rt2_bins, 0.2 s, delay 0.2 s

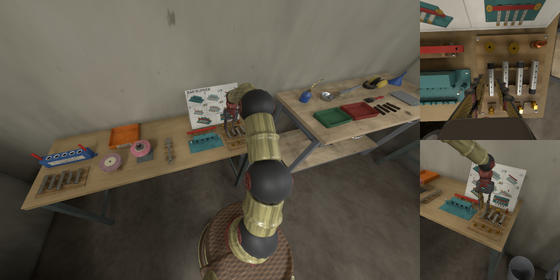R 675 -232 70, 0 -1 -100, -7 -100 0, 27. Camera 50 161 841, 58 -23 -78, -36 -93 0

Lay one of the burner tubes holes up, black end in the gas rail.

0 125 127 121 128 128 126 203
